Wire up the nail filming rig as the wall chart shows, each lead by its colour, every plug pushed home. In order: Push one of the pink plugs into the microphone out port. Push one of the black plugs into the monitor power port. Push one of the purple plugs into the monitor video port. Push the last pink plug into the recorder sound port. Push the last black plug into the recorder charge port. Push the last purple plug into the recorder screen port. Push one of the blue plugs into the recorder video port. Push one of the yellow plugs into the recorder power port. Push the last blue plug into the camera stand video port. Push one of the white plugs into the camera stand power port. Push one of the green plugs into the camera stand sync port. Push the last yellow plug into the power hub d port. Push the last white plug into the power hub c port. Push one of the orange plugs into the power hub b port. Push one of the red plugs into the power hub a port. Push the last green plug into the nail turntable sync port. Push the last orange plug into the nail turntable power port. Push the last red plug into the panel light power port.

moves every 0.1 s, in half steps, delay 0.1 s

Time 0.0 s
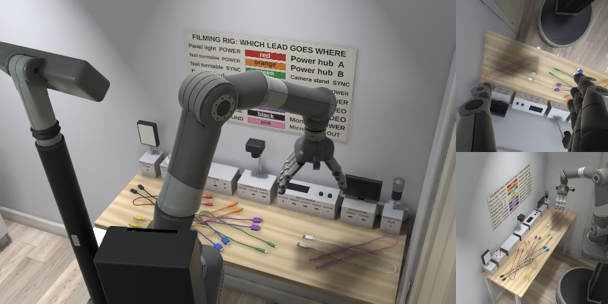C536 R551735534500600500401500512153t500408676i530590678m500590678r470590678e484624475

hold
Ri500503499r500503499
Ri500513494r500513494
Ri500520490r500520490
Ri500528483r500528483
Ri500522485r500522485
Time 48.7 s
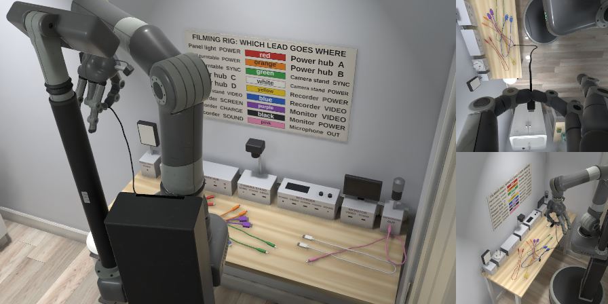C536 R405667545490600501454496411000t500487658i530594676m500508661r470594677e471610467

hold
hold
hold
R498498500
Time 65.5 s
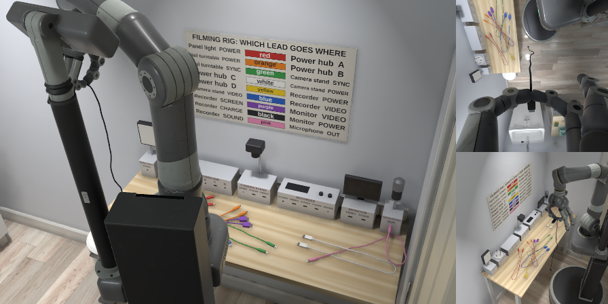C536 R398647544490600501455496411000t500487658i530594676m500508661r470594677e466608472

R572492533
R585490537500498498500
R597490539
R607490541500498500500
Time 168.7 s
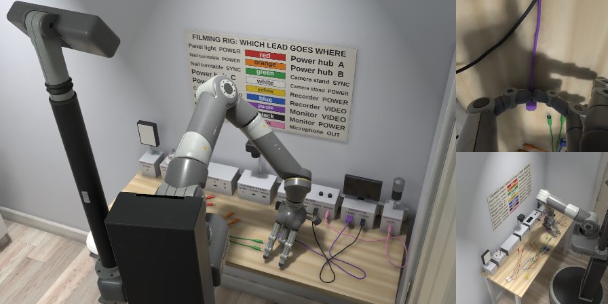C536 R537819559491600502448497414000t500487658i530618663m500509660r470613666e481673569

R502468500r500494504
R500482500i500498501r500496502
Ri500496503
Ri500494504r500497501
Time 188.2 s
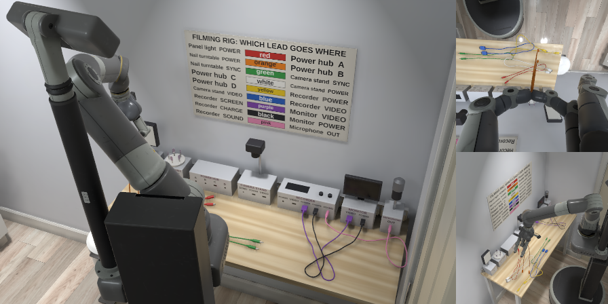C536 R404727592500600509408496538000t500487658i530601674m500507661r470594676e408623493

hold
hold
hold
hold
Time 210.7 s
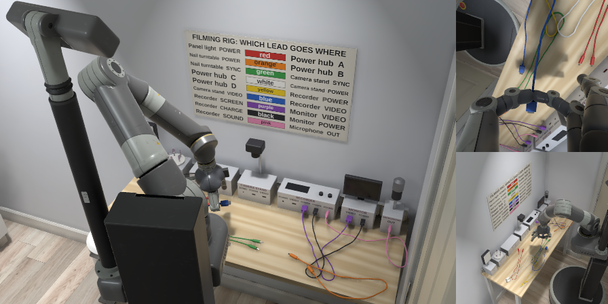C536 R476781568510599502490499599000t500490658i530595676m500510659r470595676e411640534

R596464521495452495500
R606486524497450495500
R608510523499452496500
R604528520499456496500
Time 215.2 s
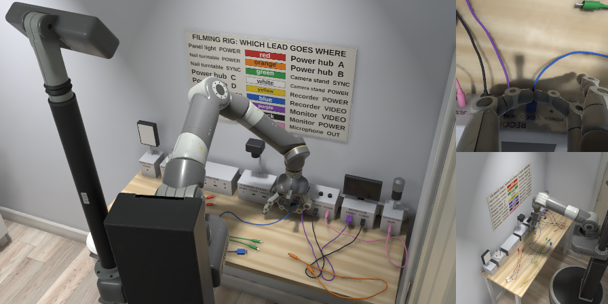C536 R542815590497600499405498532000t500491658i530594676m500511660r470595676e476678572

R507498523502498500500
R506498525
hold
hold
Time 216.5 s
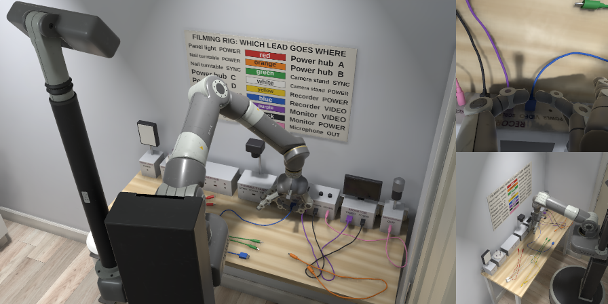C536 R542815590497600499405498531012t500482658i530619662m500517660r470623659e476677571

R484474483500498500500i500504497r500501499
R463466480500492500500t500502500
R439464478500486500500
R407468484502480500500r500502498
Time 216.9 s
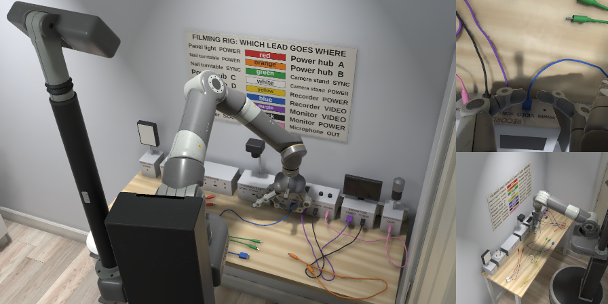C536 R536809586497600500404497527016t500479658i530625657m500518660r470623658e469667569

R385478486502474500500
R370488488502470500500
R364496491502468500500
R361500493502466500500
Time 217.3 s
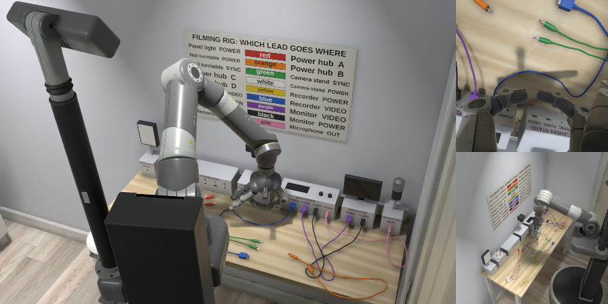C536 R513804584497600501401497510016t500480658i530625657m500518660r470623659e456658565

R361500493502466500500
R361500493502468502500
R362500491502468502500
R362500491502466502500
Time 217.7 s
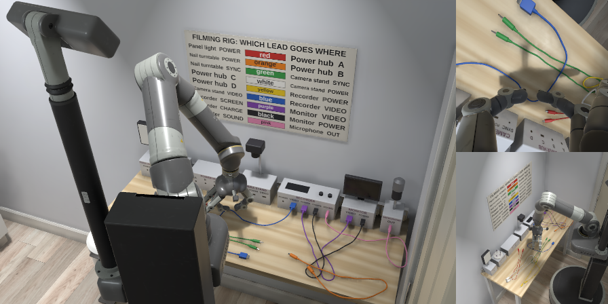C536 R479804583497600503402497481015t500480658i530625657m500518660r470623659e436649556

R361500493502466502500
R363500493502468502500
R363500493502468502500
R362502491502466502500
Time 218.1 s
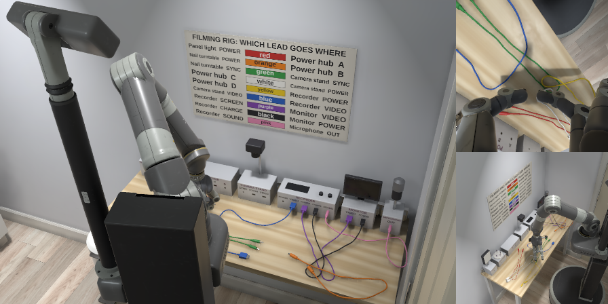C536 R452804581495600503409497460015t500480658i530625657m500518660r470623659e425646550

R361504493504466503500
R365512493504468503500
R372522492502470502500
R386530494499472504500
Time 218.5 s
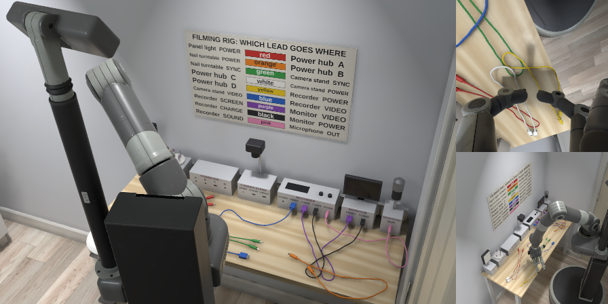C536 R421806580494600504422497438015t500480658i530625657m500518660r470623659e410646541

R406532496501478504500
R438524496502486502500
R466514499502492502500
R484508500500496502500
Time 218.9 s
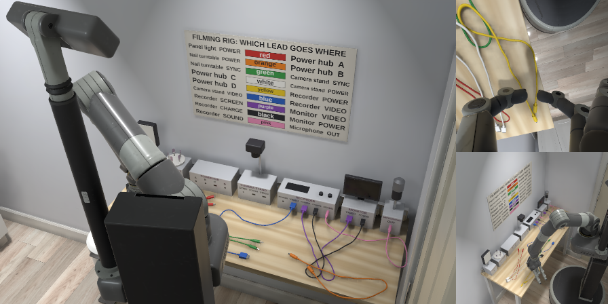C536 R400812579492600503433497425015t500480658i530625657m500518660r470623659e400653538

R494502501
R498500502
hold
hold
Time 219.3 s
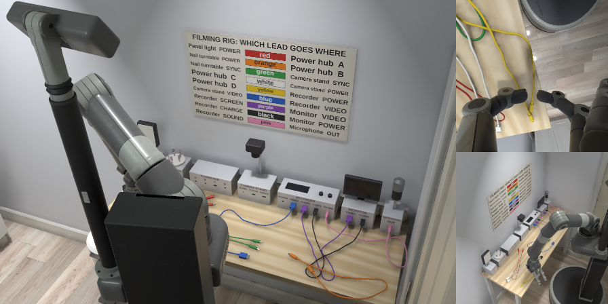C536 R398813579491600503435496424015t500480658i530625657m500518660r470623659e399654538

hold
hold
hold
R502500500
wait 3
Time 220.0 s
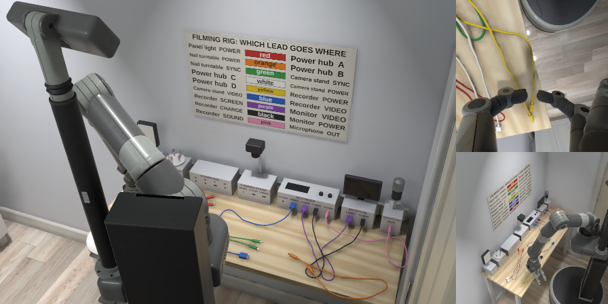C536 R398813579491600503435496424015t500480658i530625657m500518660r470623659e399654538

R489506508
R475516516
R460526526
R448532533
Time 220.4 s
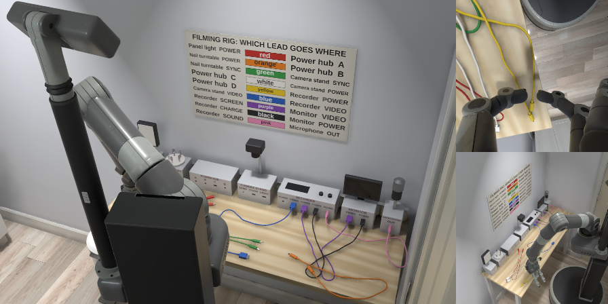C536 R394816581491600502435496424015t500480658i530625657m500518660r470623659e397656538

R455534529
R468532521502500500500
R484524512
R493516505t500504500m500496500r500502498
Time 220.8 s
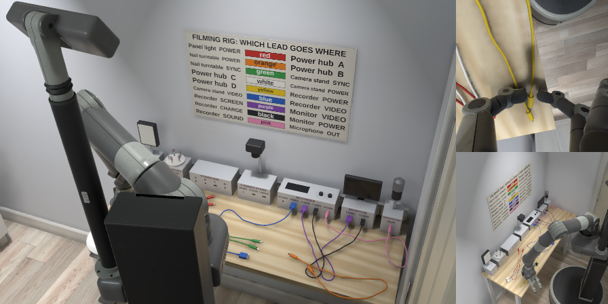C536 R386823587492600503435496424015t500480658i530625657m500518660r470623659e391666539

R498508502m500495500
R500504500t500504500m500495500
Rt500504500m500495500
Rm500495500
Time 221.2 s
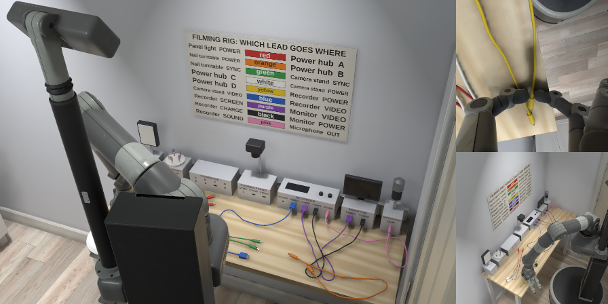C536 R385824588491600503435497424008t500483657i530625657m500514660r470622660e391668539

Rt500503500m500495500
Rt500503500m500495500
Rt500504501m500495500
R500502498t500499501m500499500
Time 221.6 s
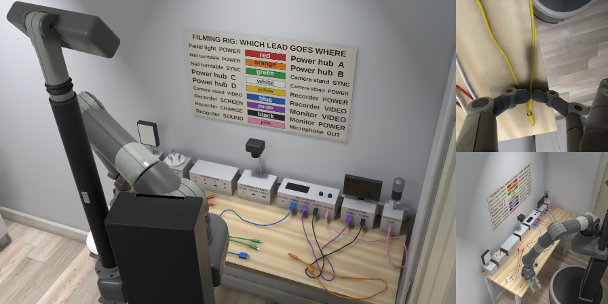C536 R385824588491600504435497424000t500486658i530625657m500508661r470622660e391668539

R500498498t500503499i500498501m500494497r500502498
R500492498t500504498i500496504m500493496r500499501
R500480498i500495505m500493496r500497502
R502470498t500505497i500492506m500492495r500496503
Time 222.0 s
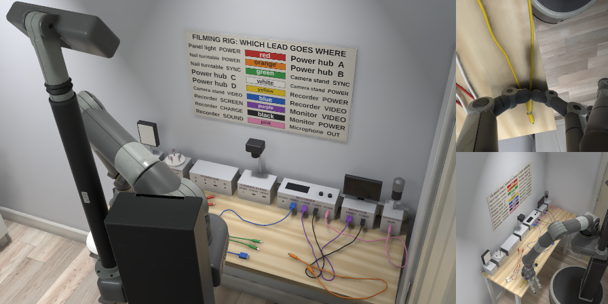C536 R385823588491600503435497424000t500486658i530622659m500507660r470620661e391667539

R500460500r500496503
R500460500t500506497m500491495r500493505
R500470500i500501499m500490494r500492506
R500484500i500503498m500489494r500493505
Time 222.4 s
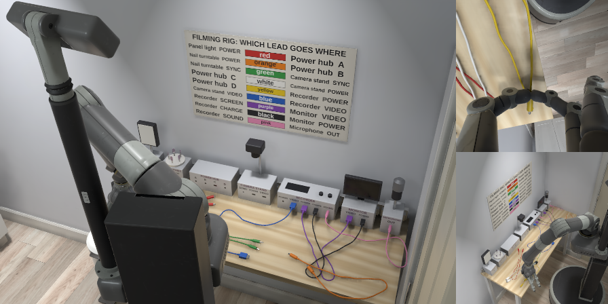C536 R385814588491600503435497424000t500486658i530610669m500507660r470613666e391661535

R500492500t500507496i500503498m500488493r500494504
hold
Rt500508495i500499500m500487492r500496503
Rt500509495i500498501m500486491r500495503
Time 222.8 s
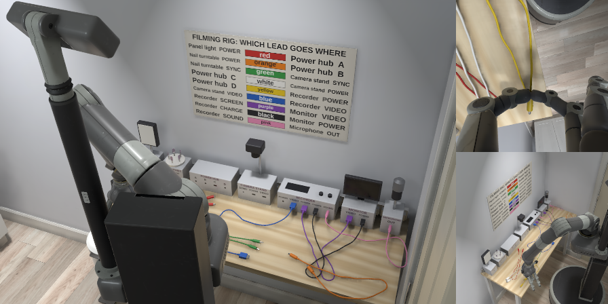C536 R385813588491600503435496424000t500486658i530612667m500507660r470608670e391660534

hold
R504492499500502500500i500494504m500485491r500498501
R512480498500504500500i500493504r500498501
R521464495500506498500i500493504r500497501
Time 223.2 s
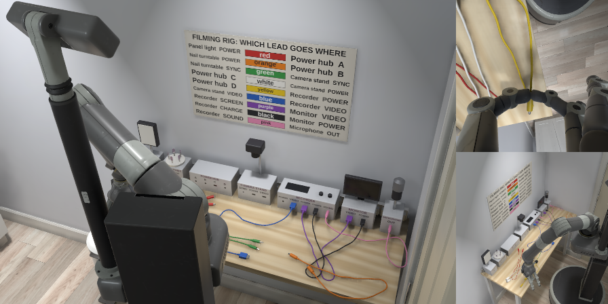C536 R386812588491600503434497425000t500486658i530608670m500507661r470603673e392659534

R530450492500508498500
R540432488498512498500t500510494i500496502r500497501
R551416486498516498500i500496502r500495502
R559404483499518496500
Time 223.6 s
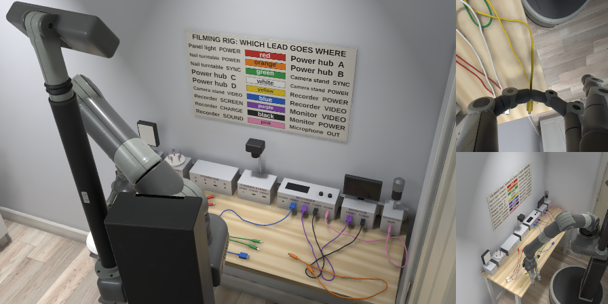C536 R394799586493600504428497430000t500487658i530601674m500507661r470599674e395650529

R568402480499520496500i500496502r500496502
R579412476499520496500
R589426473499520496500
R598440469497520495500
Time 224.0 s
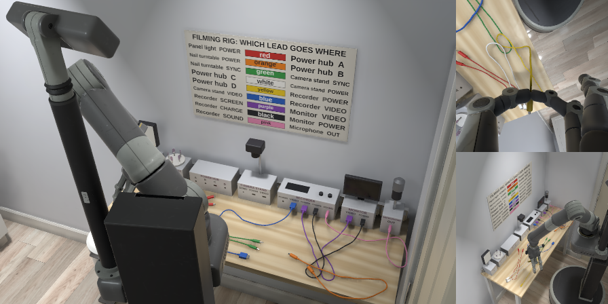C536 R410779580495600505419499442000t500487658i530597676m500507661r470595676e403634517

R604452466497522495500
R613466461499522494500
R620476458499520494500
R622480456497520495500
